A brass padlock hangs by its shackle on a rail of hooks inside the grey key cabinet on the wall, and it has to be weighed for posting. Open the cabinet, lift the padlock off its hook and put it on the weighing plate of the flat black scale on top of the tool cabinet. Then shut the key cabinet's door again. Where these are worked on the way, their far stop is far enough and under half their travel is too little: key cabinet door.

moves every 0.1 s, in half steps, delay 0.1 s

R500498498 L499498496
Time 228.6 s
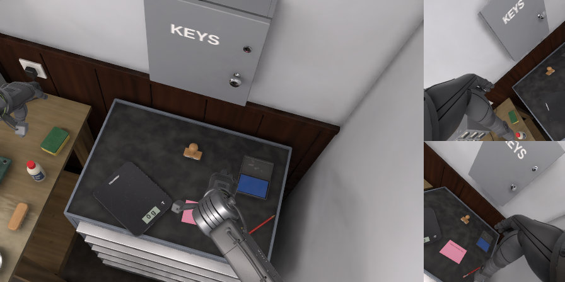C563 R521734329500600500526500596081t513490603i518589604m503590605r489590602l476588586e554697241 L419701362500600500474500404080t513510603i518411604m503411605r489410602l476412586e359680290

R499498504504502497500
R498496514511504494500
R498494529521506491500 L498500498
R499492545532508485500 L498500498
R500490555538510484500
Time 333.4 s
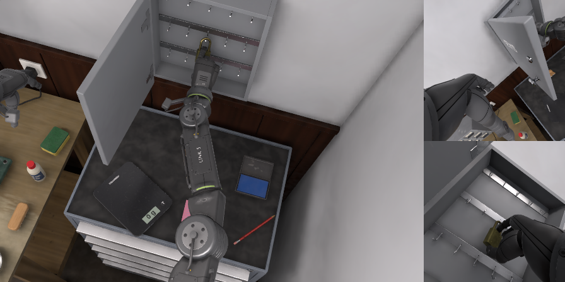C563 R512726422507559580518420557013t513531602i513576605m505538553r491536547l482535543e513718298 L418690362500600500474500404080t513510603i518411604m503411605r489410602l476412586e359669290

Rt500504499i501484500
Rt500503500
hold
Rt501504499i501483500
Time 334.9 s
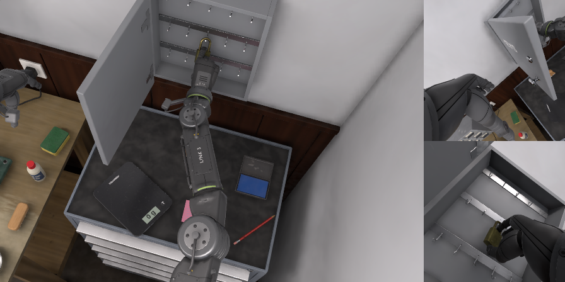C563 R512726421507559580518420557012t513532602i513575605m505538553r492537547l482535543e514717297 L418690362500600500474500404080t513510603i518411604m503411605r489410602l476412586e359669290

R501498492t501510496i502474497
R501496492i502475497
R501492492t501509497i501476498
R500490490i501477498
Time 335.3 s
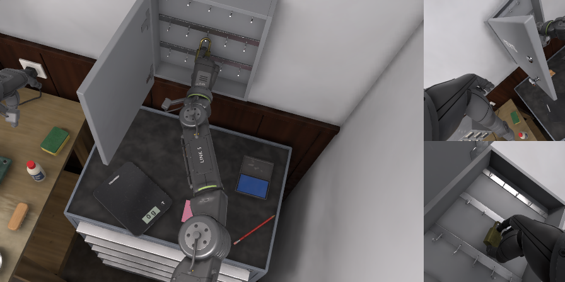C563 R512726421507559580518420558012t513531602i513575605m505538553r492537547l482535543e514717297 L418690363500600500474500404080t513510603i518411604m503411605r489410602l476412586e359669290

R499490490i501479498
Rt501509497i501482499
Rt501508497i501485499
Rt501507497i501487499
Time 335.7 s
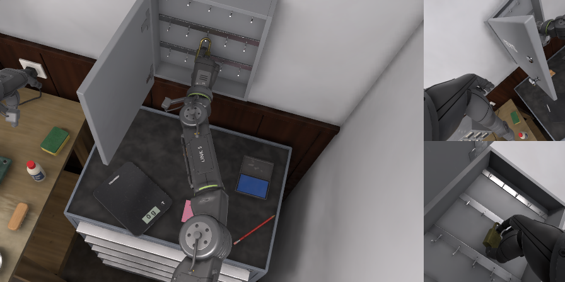C563 R512725421507560580518420558014t513529603i512572605m505538553r492537547l482535543e515716297 L418690363500600500474500404080t513510603i518411604m503411605r489410602l476412586e359669290

Ri501489500
Rt501509497i501488499
R501498492t501511496i501485499
R501496492t502515495i502481498
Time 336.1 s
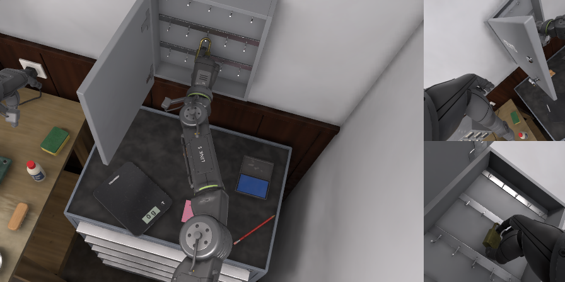C563 R512724421507560580518420558014t513528603i512572605m505538553r492537547l482535543e515716297 L418690363500600500474500404080t513510603i518411604m503411605r489410602l476412586e359669290

R501492492
R501488492
R501484492i501482498
R501482492t501512496i501485499
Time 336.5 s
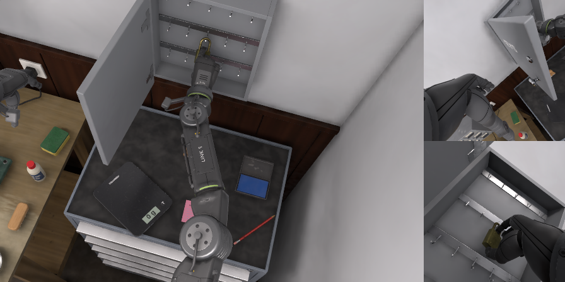C563 R512724421507560580518421558014t514527603i513571606m505538553r492537547l482535543e515715297 L418690363500600500474500404080t513510603i518411604m503411605r489410602l476412586e359669290

R499482490t500510497i500488499
R499486490t500508497i500490499
Rt500507498i500492500
Rt500506498i501494500
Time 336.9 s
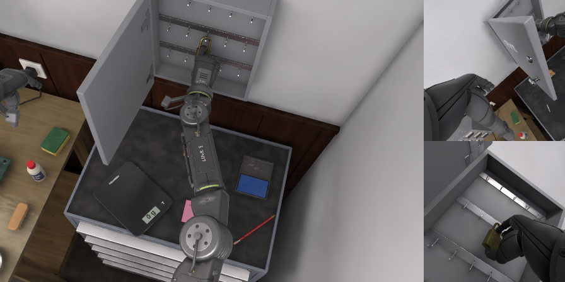C563 R512721420507560580518420558016t513526604i512570605m505538553r492537547l482535543e515714296 L418690363500600500474500404080t513510603i518411604m503411605r489410602l476412586e359669290

Rt500506499i501495500
Ri501495500
Rt501508498
Rt501507498
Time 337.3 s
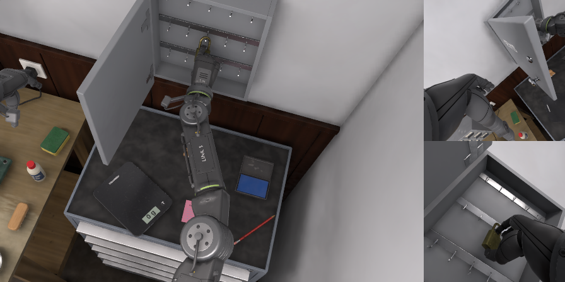C563 R512721420507560580518420558017t513525604i513570606m505538553r492537547l482535543e515714296 L418690363500600500474500404080t513510603i518411604m503411605r489410602l476412586e359669290

Rt501505499i500496500
Rt501509498i500494500m500500501r500499500
Rt502517494i501488499m500500502r500499501l500500501
Rt502524490i501480497m500500501
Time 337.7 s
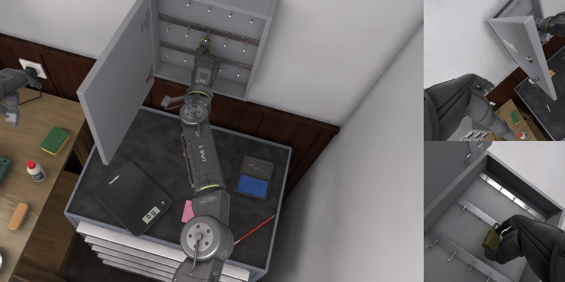C563 R512721420507560580518420558016t513525604i513570606m505538553r492536548l482535543e515714296 L418690363500600500474500404080t513510603i518411604m503411605r489410602l476412586e359669290

Ri502480497r500500499
Rt502522491i502479497m500500499l500500499
Rt501519493
hold
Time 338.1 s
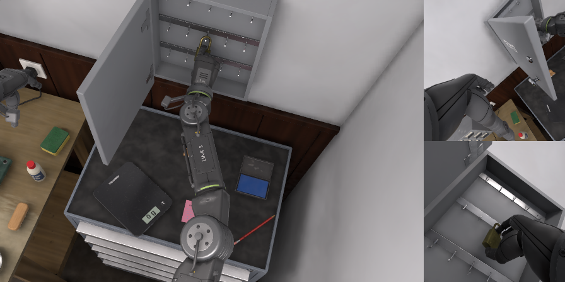C563 R512721420507560580518420558014t514528603i513570606m505538554r492536547l482535544e515714296 L418690363500600500474500404080t513510603i518411604m503411605r489410602l476412586e359669290

Rt501518493i501480497
Rt502517493i502482497
Rt502516494i502483498
Ri502484498
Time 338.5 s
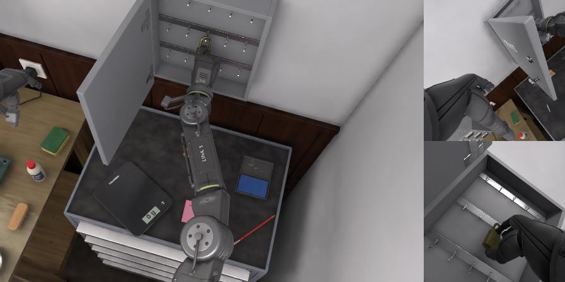C563 R512721420507560580518420558014t513527604i512570605m505537553r492536547l481535543e515714296 L418690363500600500474500404080t513510603i518411604m503411605r489410602l476412586e359669290

Rt502515495i501486499
hold
R501496494i500487498
Rt502518493i501485498
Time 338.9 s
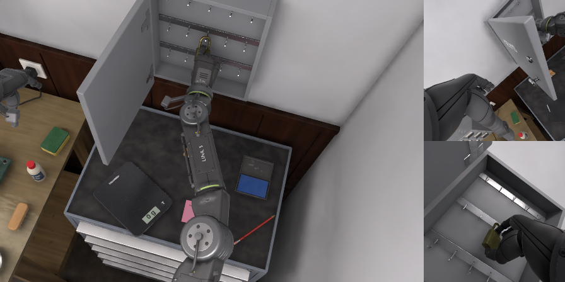C563 R512721420507560580518420558015t513526604i513570606m505537553r492536547l481535543e515714296 L418690363500600500474500404080t513510603i518411604m503411605r489410602l476412586e359669290

R499496494t502520493i501483498
Rt501517494i501484498
R499498494t501516494
Rt501515495
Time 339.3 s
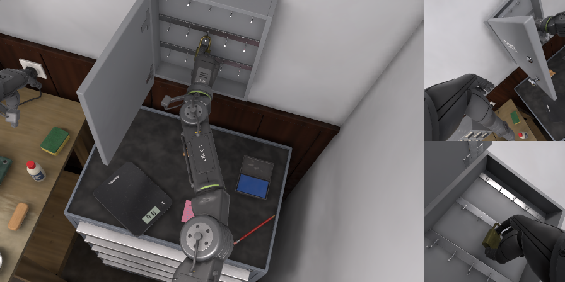C563 R512721420507560580518420558015t514527604i512570605m505537553r492536547l481535543e515714297 L418690363500600500474500404080t513510603i518411604m503411605r489410602l476412586e359669290

hold
Rt501515495i502485499
R498498486t501515495i502486499
R494496471t501514495i502487499e528480486
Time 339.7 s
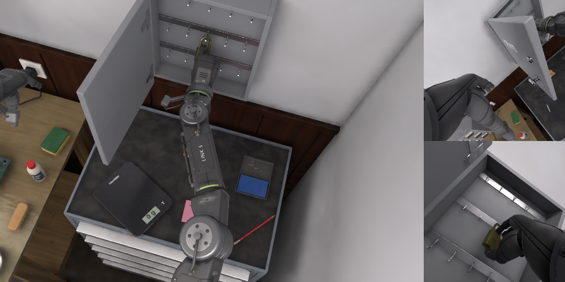C563 R512721420507560580518420558015t513526604i512570605m505537553r492536547l481535543e515714296 L418690363500600500474500404080t513510603i518411604m503411605r489410602l476412586e359669290

R488496447t501516494i501487499
R482498424t502518494i501486499
R477508402t502518493i501484498
R469522389498498500500t502519493i501482498e583472445
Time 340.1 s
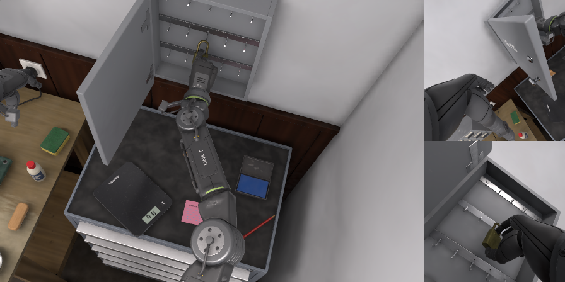C563 R510721415507559580518420558015t513527604i513570606m505537553r492536547l481535543e523710293 L418690363500600500474500404080t513510603i518411604m503411605r489410602l476412586e359669290

R463544386494498499500t502520492i501481497
R456570393487498496500
R451592402483498494500t502518493
R448608411481496495500t501517494i502482498e524514486
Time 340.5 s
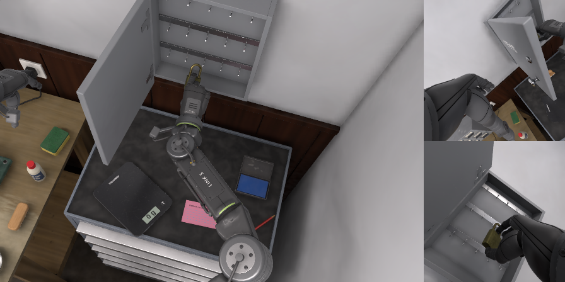C563 R504728397507562578517422560014t513527604i512570605m505537553r492536547l481535543e537707284 L418690362500600500474500404080t513510603i518411604m503411605r489410602l476412586e359669290

R447616417479496493500t501516494i502483498e514518496
R445618419477496493500t501515495i502485499e505520503
R444620421474496492500t501514495i501486499e499524508
R442622426473494492500i501487499e490528516
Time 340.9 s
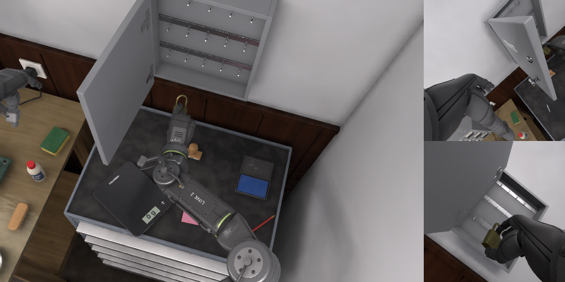C563 R497744385508568573514427567015t513527604i513570605m505537553r492536547l481535543e538709283 L418690363500600500474500404080t513510603i518411604m503411605r489410602l476412586e359669290

R439624430470494490500t501516495i501486499e479528523
R438624437468494489500t501517493i501485498e466528531
R435626443466494489500e461530534
R432626450462492488500e453534537
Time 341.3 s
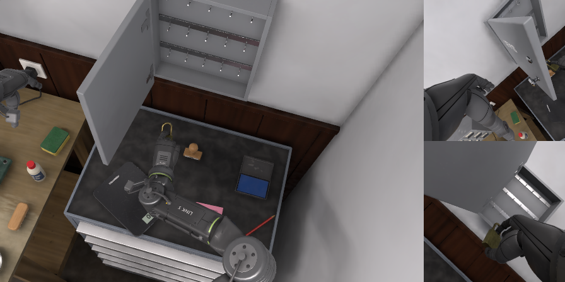C563 R487766373510579560508439579014t513527604i513571605m505537553r492536547l481535543e535714287 L418690362500600500474500404080t513510603i518411604m503411605r489410602l476412586e359669290

R430626454460492488500t502517493i502482498e441534541
R429626456457490486500t502519493i502480498e434536542
R429624458457490486500t502519492e439552537
R429624458455490486500i501479497e446578532
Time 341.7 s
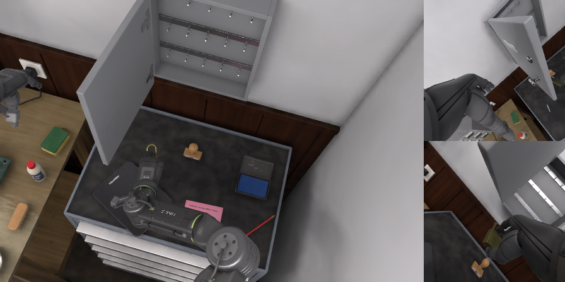C563 R477785367513588545501454589014t513528603i513571605m505537553r492536547l481535543e528718292 L418690363500600500474500404080t513510603i518411604m503411605r489410602l476412586e359669290

R433620457454492487500e453598523
R439612459452492489500t502520492e454598517
R448600463452492491500e453578513
R459590470456494492500t502519492e449558512
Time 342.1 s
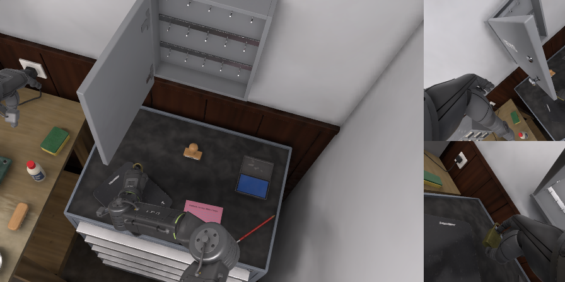C563 R466806359520596520494481598014t513528603i512571605m505537553r492536547l481535543e518734297 L418690363500600500474500404080t513510603i518411604m503411605r489410602l476412586e359669290

R472578478465496495500t501517493
R483566484477498497500
R493546491t501517494i502480498
R497526494
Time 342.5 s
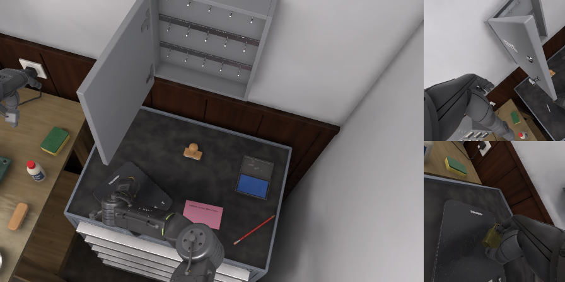C563 R461819356522597502491500600014t513528603i512571605m505537553r492536547l481535543e512741298 L418690363500600500474500404080t513510603i518411604m503411605r489410602l476412586e359669290

hold
Ri502482498
hold
Rt501516494i501483498
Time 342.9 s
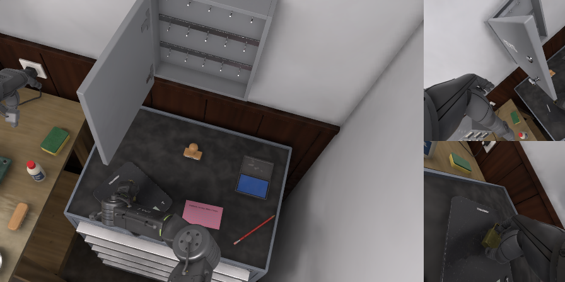C563 R461822355522598501491501600014t513528604i513571606m505537553r492536547l481535543e512742298 L418690363500600500474500404080t513510603i518411604m503411605r489410602l476412586e359669290

Rt502516494
Rt502518493i501482498
hold
R504498499
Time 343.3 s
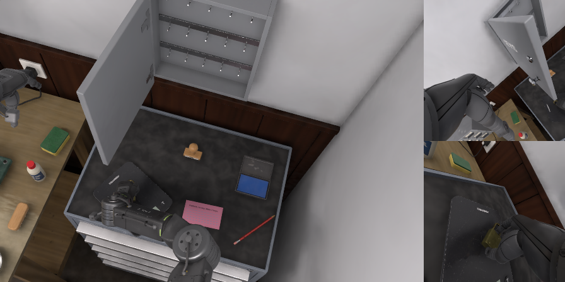C563 R461822356522598501491501600014t513528604i513571605m505537553r492536547l481535543e512742298 L418690363500600500474500404080t513510603i518411604m503411605r489410602l476412586e359669290

hold
Rt502519492i501481498
R502496500t502520492
Ri501480497
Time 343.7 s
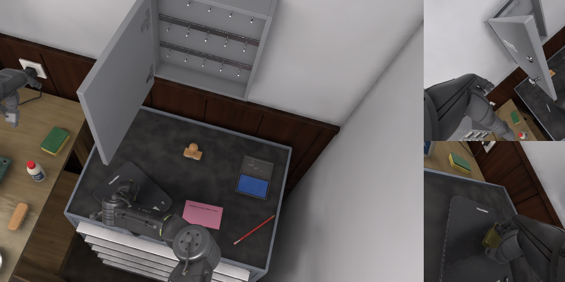C563 R461822356522598501491501600014t513528604i513571606m505537553r492536547l481535543e512742298 L418690363500600500474500404080t513510603i518411604m503411605r489410602l476412586e359669290

Rt502522490i502476496
Ri503475496
R501498496i503476496
R501502496t502520491
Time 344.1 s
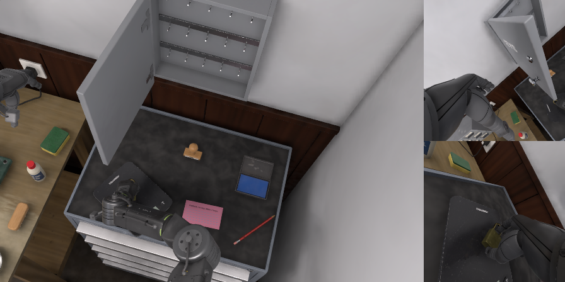C563 R461822356522598501491501600013t513529603i512571606m505537553r492536547l481535543e512742298 L418690363500600500474500404080t513510603i518411604m503411605r489410602l476412586e359669290

R501506496
R502508498
R502510498
R502508498
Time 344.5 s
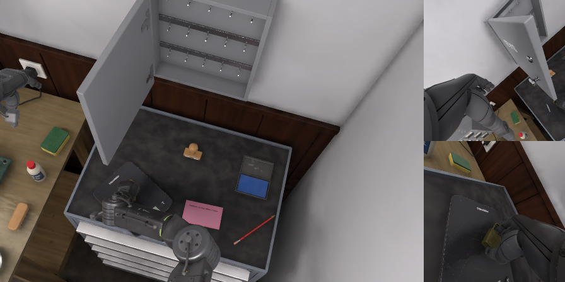C563 R461822356522598501491501600014t513528603i513571606m505537553r492536547l481535543e511743298 L418690363500600500474500404080t513510603i518411604m503411605r489410602l476412586e359669290

R501508496t502520492i501477497
R501506496
R501506496
R502506498t503521491i503478497
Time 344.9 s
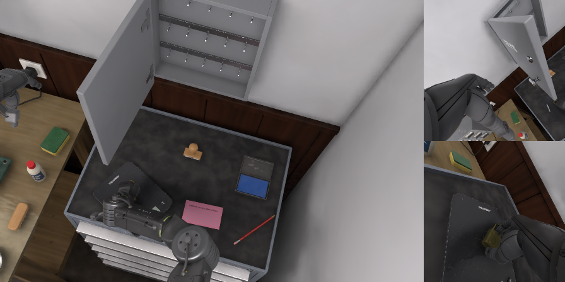C563 R461824356522598501491501600014t513528603i512571606m505537553r492536547l481535543e511744297 L418690363500600500474500404080t513510603i518411604m503411605r489410602l476412586e359669290

R502506498t503522490i503477496
R500506498
R499506496t502523490i502475496
R499506496e499516496
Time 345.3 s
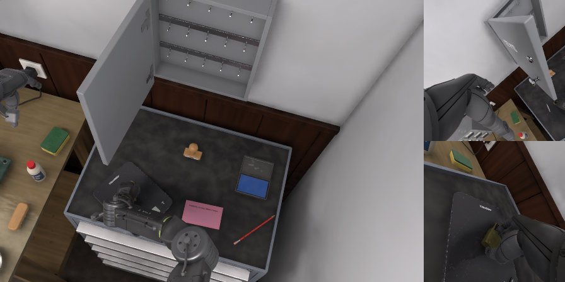C563 R461826356522598501491501600014t514528603i513571606m505537553r492536547l481535543e511745297 L418690363500600500474500404080t513510603i518411604m503411605r489410602l476412586e359669290

R501504496t501521491i502476496e505522493
R501506496
R502498498t501519492i502477497e498498500
hold
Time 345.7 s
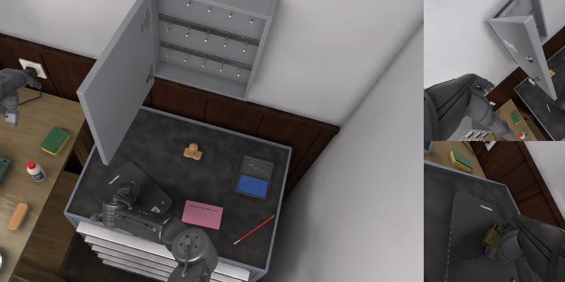C563 R461826356522598501491500600014t513528603i512571605m505537553r492536547l481535543e511747297 L418690362500600500474500404080t513510603i518411604m503411605r489410602l476412586e359669290

hold
hold
hold
hold
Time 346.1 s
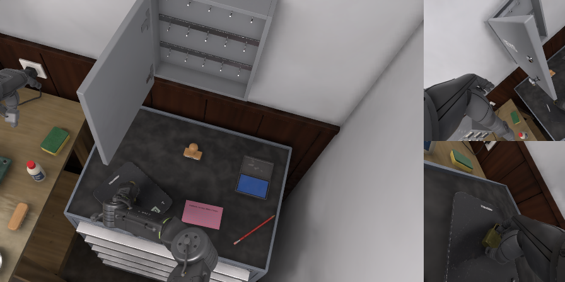C563 R461826356522598501491501600014t513528603i512571606m505537553r492536547l481535543e511746297 L418690363500600500474500404080t513510603i518411604m503411605r489410602l476412586e359669290

Rt501514495i502484499
Rt500504499i500495500
Rt500499500i500501500
Rt500499500i500501500
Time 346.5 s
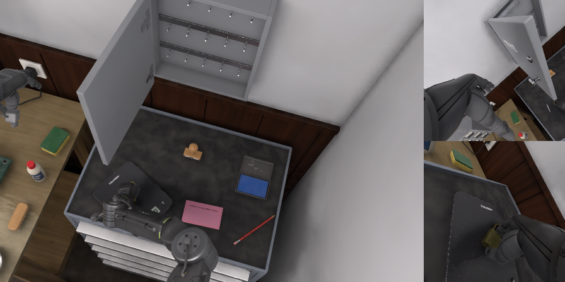C563 R461826356522598501491501600014t513528603i512571606m505537553r492536547l481535543e511746297 L418690362500600500474500404080t513510603i518411604m503411605r489410602l476412586e359669290

Rt500499500i500502500
Rt500498500i500502500
Rt500491500i500507500m500500502r500500501l500500501
Rt500478500i501512499m500500505r500499503l500499503
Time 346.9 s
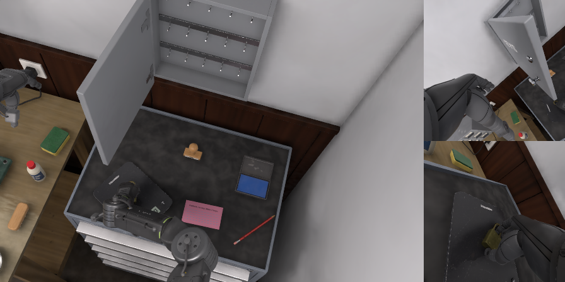C563 R461826356522598501491501600019t513525604i512574606m505537553r492536547l481535543e511746297 L418690362500600500474500404080t513510603i518411604m503411605r489410602l476412586e359669290

Rt500476501i501512499r500497504
Ri501506499m500500505r500499505l501498504
Ri500500501m500500504l500500503
Ri500497501m500499504r500500503
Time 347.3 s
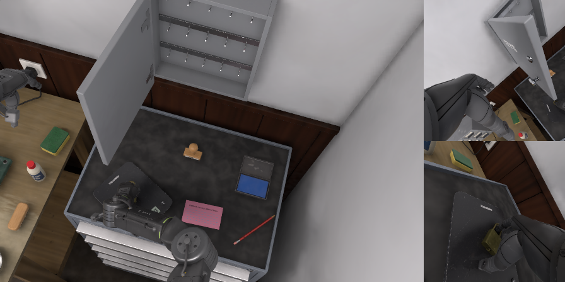C563 R461826356522598501491501600048t513501605i513586605m505537559r492534552l482533547e511746297 L418690363500600500474500404080t513510603i518411604m503411605r489410602l476412586e359669290

Ri500496501l500500501
Ri500495500r500500502l501500501
Ri500497500r500500502l501499502
Ri500500499
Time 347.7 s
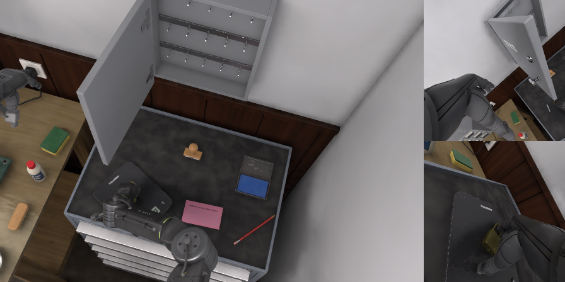C563 R461826356522598501491501600046t513499605i513580607m505536562r492534554l482533548e511746297 L418690362500600500474500404080t513510603i518411604m503411605r489410602l476412586e359669290

Ri500502498
Ri500503498
Ri500502497
Ri500502499
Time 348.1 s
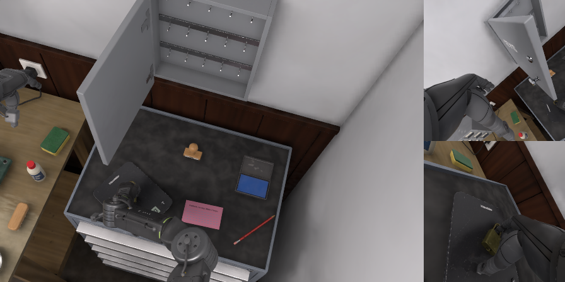C563 R461826356522598501491501600046t513499605i513579606m505536562r492534555l482533550e511746297 L418690362500600500474500404080t513510603i518411604m503411605r489410602l476412586e359669290

Ri500501500
R501494496
R499488496
R497478496
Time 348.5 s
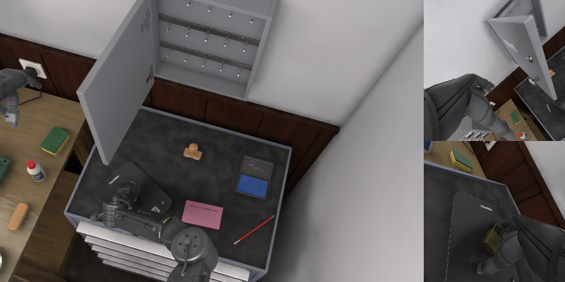C563 R461826356522598501491501600047t513499605i513580605m505536562r492534555l482533550e511746297 L418690363500600500474500404080t513510603i518411604m503411605r489410602l476412586e359669290

R495470497
R497456496
R500448498
R502446498
